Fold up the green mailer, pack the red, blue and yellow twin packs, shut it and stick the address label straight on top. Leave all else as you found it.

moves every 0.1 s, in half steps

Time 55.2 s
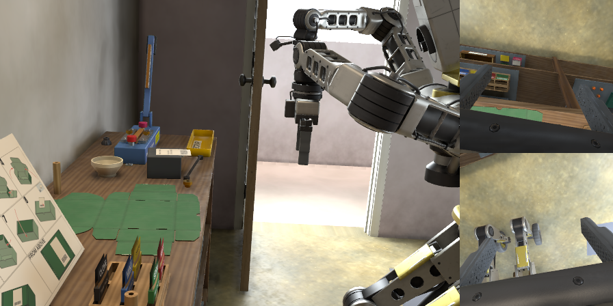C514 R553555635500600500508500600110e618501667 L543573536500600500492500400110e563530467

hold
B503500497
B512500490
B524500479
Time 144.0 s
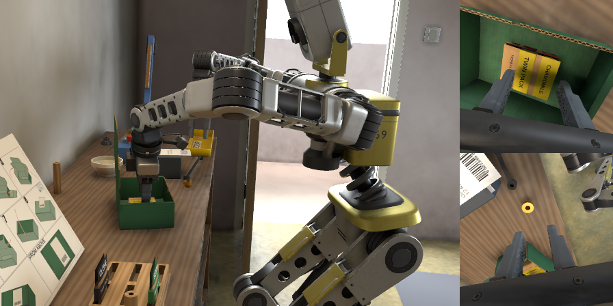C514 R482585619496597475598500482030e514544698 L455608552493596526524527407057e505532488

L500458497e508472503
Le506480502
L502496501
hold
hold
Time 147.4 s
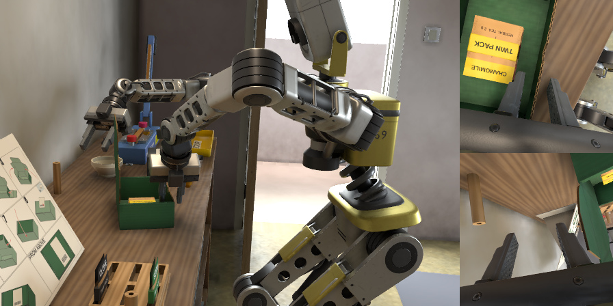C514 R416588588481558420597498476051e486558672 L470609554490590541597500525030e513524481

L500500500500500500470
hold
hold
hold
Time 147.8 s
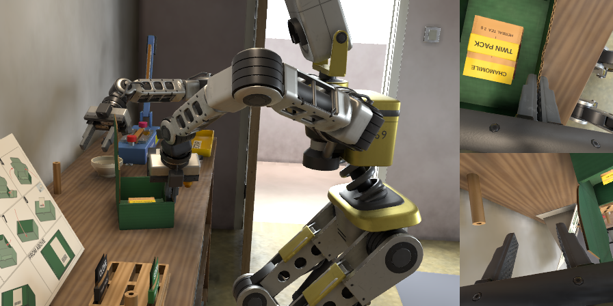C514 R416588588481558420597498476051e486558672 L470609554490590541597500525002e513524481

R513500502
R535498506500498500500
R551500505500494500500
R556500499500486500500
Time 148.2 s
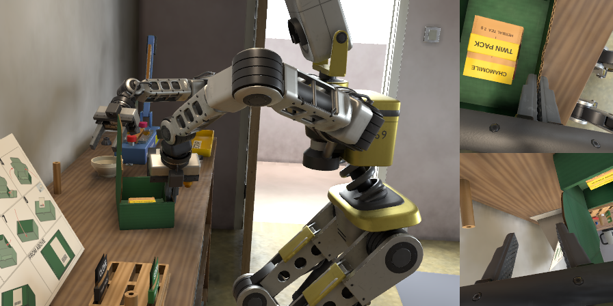C514 R423588589484558420598499479051e489558676 L470609554490590541597500525002e513524481

R552500486498478499500
R545498473498474499500
R537500463498470499500
R529498454498470499500
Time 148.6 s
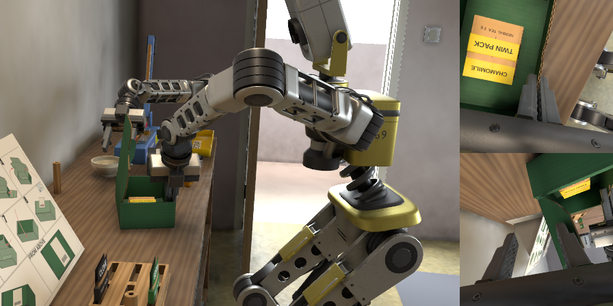C514 R432588583500557418600498499051e489559675 L470609554489590542597500525002e513524480

R518500451498470499500
R510498453500470500500
R504498454500472500500
R504498454498476499500
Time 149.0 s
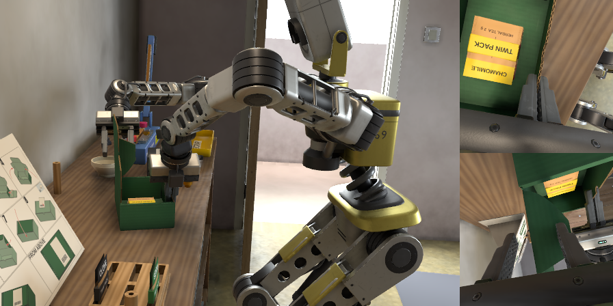C514 R434588575515558420598498517051e482560664 L470609554489590542597500526002e513524480

R502500464498484499500
hold
hold
hold
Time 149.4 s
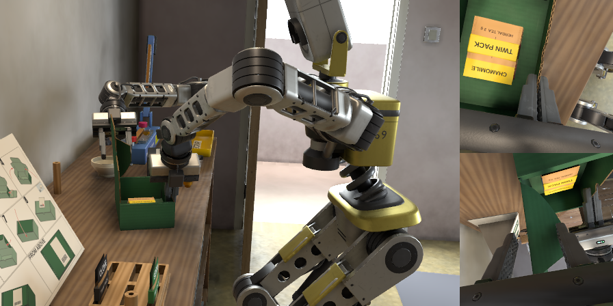C514 R434588571522557421597498525051e480561658 L470609554489590541597500525002e513524481

R500500497500500500460
R500500497500500500460
R498500499500500500464
hold
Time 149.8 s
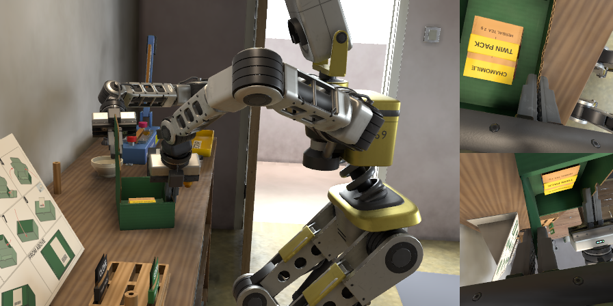C514 R434588571522557421597498526005e480561658 L470609554490591541597500525002e513524481

hold
hold
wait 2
L499500502500500500540
L499500502500500500540
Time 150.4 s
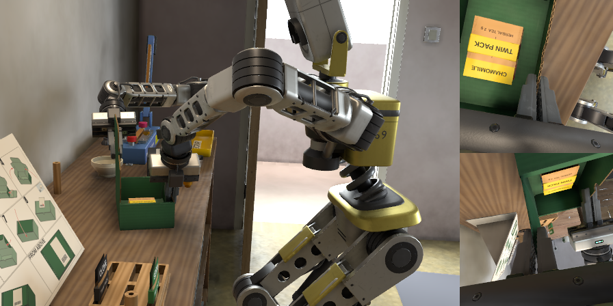C514 R434588571523557421597497526005e479561658 L470609554490591541597500525003e513524481

L500500500500500500534
hold
L500500500
hold
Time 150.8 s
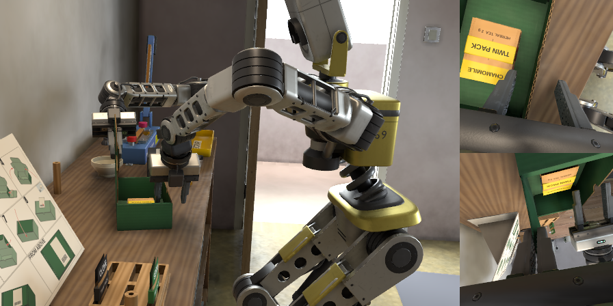C514 R434588571522557421597498525005e480561658 L470609554490590541597500524051e513524481

L500482500
L500448497
L493424480504494501500
L481420449512484504500
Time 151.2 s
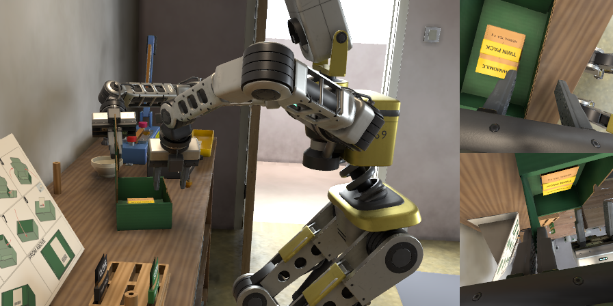C514 R434588571522557421597498525005e480561658 L469599552489590542597500526051e517521478

L471422424520476507500
L468428412521474508500
L465434410521472508500
L462436407523470509500e567520453
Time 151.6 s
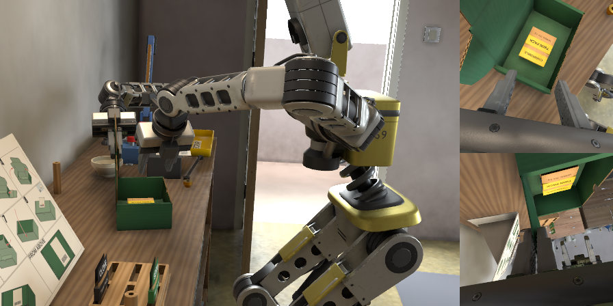C514 R434588571522557421597498525005e480561658 L462582532472580553588500547051e533524463

L447444416523472509500
L422460430520474510500
L402480448517476510500
L391494462516478512500
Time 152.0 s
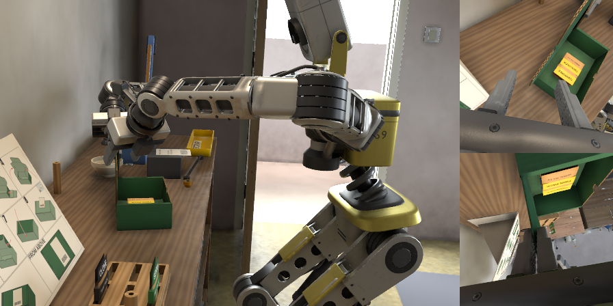C514 R434588571522557421597498525004e480561658 L444574517456569557578498563051e536529459

L408520477515484513500
L444556491515492513500
L486570505512496511500e496544492
L521558513507498508500e516528485
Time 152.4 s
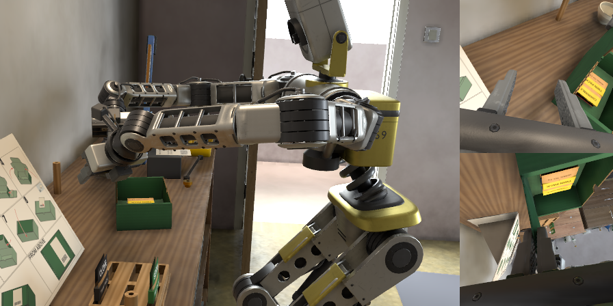C514 R434588571522557421597498525005e480561658 L435585516447560560574498567051e531538460

L540534520504504505500e525516483
L550514527503514502500
L546504536502520501500
L534500545500526500500
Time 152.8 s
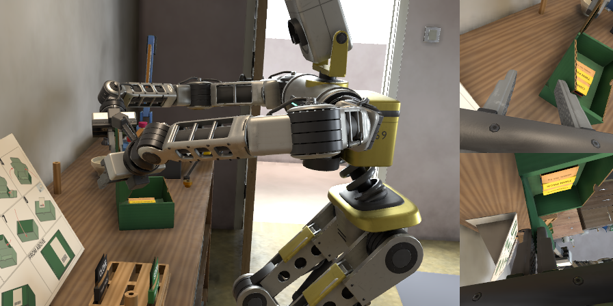C514 R435588571523557421596498527005e480561658 L444588522452557566581499559051e535541457

L522500551500530500500
L508500553501530498500
L498502550501532498500
L490502547500532500500
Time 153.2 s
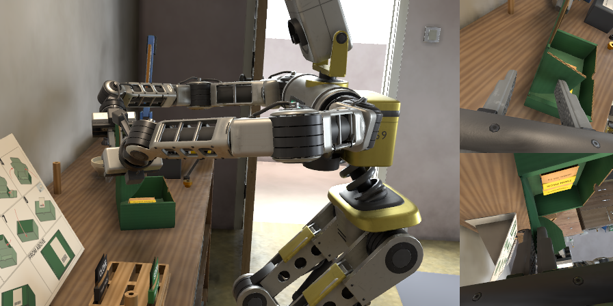C514 R435588571523557421596497526004e479561658 L445588532469557576592498539051e529543460

L484500545500528500500
L481498543500524500500
L486500532500518500500
L493500517
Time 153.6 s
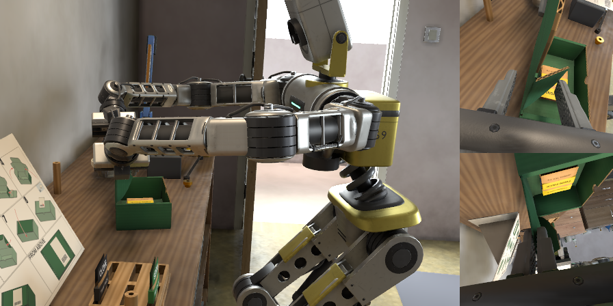C514 R434588571521557421597498525005e480561658 L442588539480558579597498525051e519546467

hold
hold
hold
L500500500500500500460
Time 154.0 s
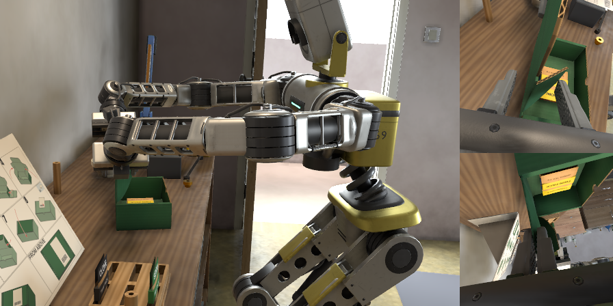C514 R434588571522557421597498525005e480561658 L442588540481557580597499524051e518546468

L500500500500500500460
L498500499500500500461
R500500500500502500500
hold
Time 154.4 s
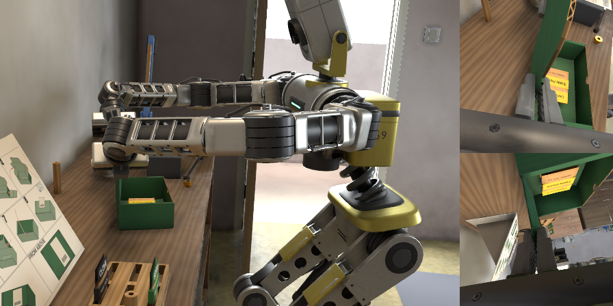C514 R435588571523557421597498526004e480561658 L442588539482558580597498523006e518546468

hold
hold
hold
R493484522500504500540
R490468544500504500540
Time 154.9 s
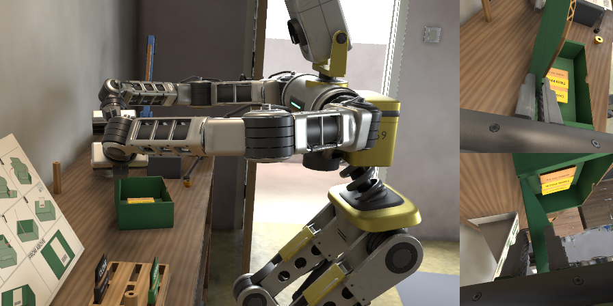C514 R434587572522557421597498525022e480560659 L442588540482558580597498523006e518546468

R488460556500502500529
R492464551
R495478534
R499492512
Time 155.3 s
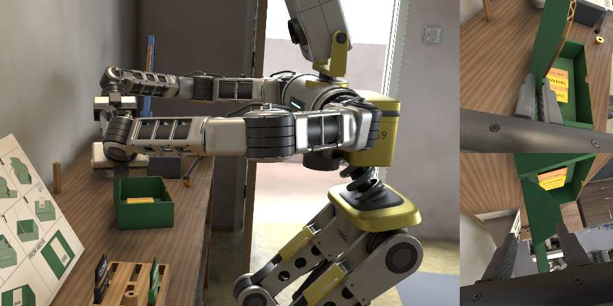C514 R432579583521557421597498524051e482557664 L442588539481558580597499524006e518546468

hold
hold
hold
hold
R477496498508512503460 L506500502498500509500
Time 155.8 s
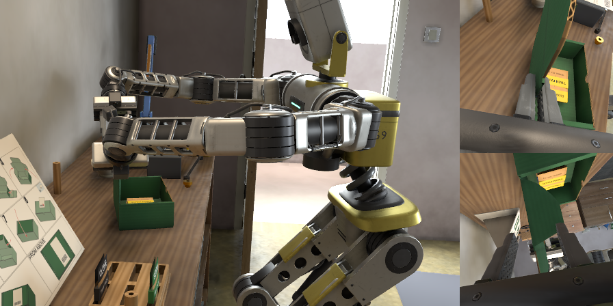C514 R432579583521557421597498524051e482557664 L442588539481558580597499524006e518546468

R459492495518524506460 L510502503496500519500
R465482487528526506460 L513502502494500525500e524490481
R484472478532520507500 L515504503493500527500
R518462469535506506460 L515504503493500527500
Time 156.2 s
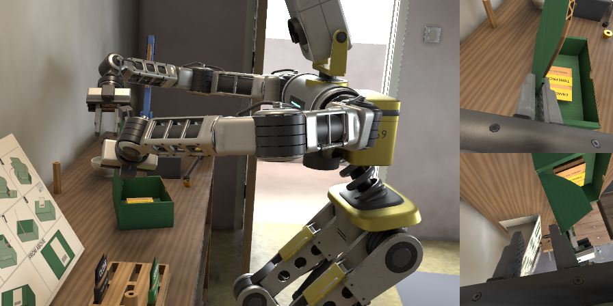C514 R426576580506571430600499508018e480549660 L445588540471557577596516524006e523544464

R550456462534494505482 L513506502493500527500
R565462456530488503500 L513508502493500527500
R568476451528486503500e496450462 L515508503491500528500
R570492445526484505500 L514510505493502527500
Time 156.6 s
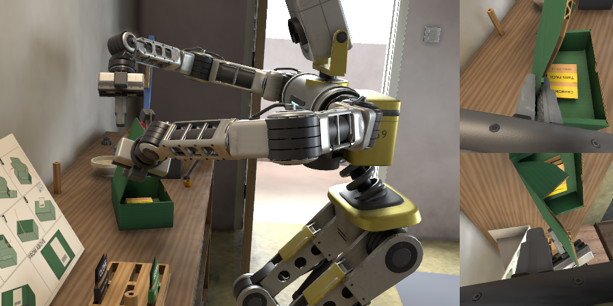C514 R438568571508586449599500515000e478537653 L448589541459554573590537523006e528544460

R570502442524484505500 L512510504493502527500
R567508443520486503500 L512512504493500527500
R564510447518486503500 L513512502493500527500
R559518474511492506500 L510512503493500522500
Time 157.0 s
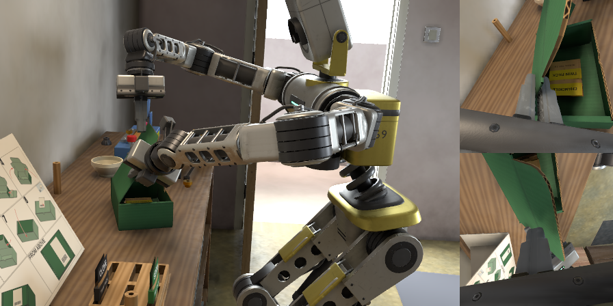C514 R453569559509593465597500525000e477532642 L450591542448548571580556520006e532544458

R554532500503498510500 L509510502494502518500
R545540513495500514500 L508510503495502516500
R541546512495498516500 L506510502495500516500
R532554511495500516500 L504510501495498516500
